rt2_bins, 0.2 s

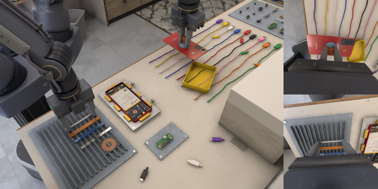R 392 -174 827, 0 0 -100, 46 89 0, 76. L 592 235 879, 0 0 -100, 89 -46 0, 18. Camera 738 -456 1372, -29 60 -75, 92 39 -5

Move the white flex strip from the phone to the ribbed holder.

0 128 128 128 128 128 128 66 128 128 128 128 128 128 254
